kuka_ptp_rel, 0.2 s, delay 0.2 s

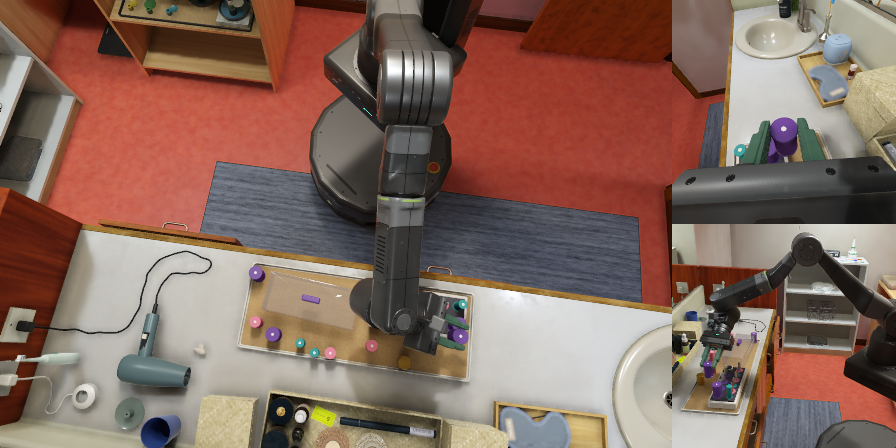R joints -45 63 53 65 65 74, 423 588 161, -43 73 -52, 86 51 0, 31. Torso joints 404. Camera 621 437 1073, -18 -21 -96, -74 67 0

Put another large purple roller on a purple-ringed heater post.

PTP_REL {A1 0.62, A2 0.51, A3 2.58, A4 2.64, A5 -2.21, A6 -3.32}
GRIP(27.8)
